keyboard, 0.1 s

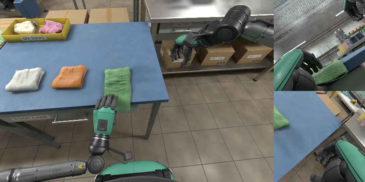R 171 345 387, 0 100 0, -42 0 91, 32, tips 15 23 124, 21 70 125, 4 70 125, -13 70 121, -28 72 109. L -86 462 253, 11 49 87, -5 87 -48, 39, tips 15 -20 124, 21 -74 126, 4 -72 125, -13 -72 122, -27 -76 109. Base. Head -5 47. Camera 1265, 1 82 57, 100 -1 0

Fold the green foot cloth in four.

R> x1 L> r1 s2 x9 thumb 0 -1 0 index 0 2 0 middle 0 2 0 ring 0 2 0 little 0 1 0
